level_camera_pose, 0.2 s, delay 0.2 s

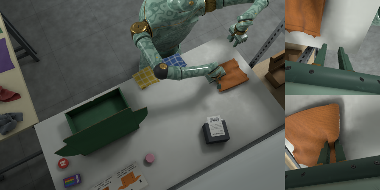R 412 1393 655, 36 92 13, -85 38 -37, 13. L 499 1269 843, 0 100 1, -43 -1 90, 29. Base. Camera 2210, -4 93 37, 100 5 0
R603848414536592513415538463013 L625817461500600501457499590029 B500500500

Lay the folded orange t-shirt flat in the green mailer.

R603849414536592513415538463007
